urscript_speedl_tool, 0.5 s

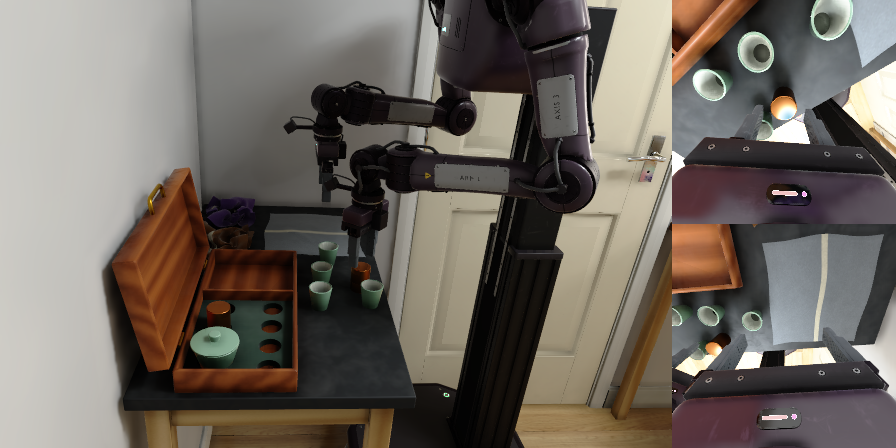R -1 433 1160, 0 100 0, -8 0 100, 110. L 88 516 978, 0 100 0, 58 0 82, 59. Base. Camera 600, 3 41 91, 100 -6 0

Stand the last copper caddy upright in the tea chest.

speedl(in_tool([0.000, 0.000, 0.000, 0.00, 0.00, 0.00]), a=5) # right
rq_move(0) # right
speedl(in_tool([0.000, -0.001, 0.012, 0.00, 0.00, 0.00]), a=5) # left
rq_move(119) # left
set_base([0.000, 0.000, 0.000])
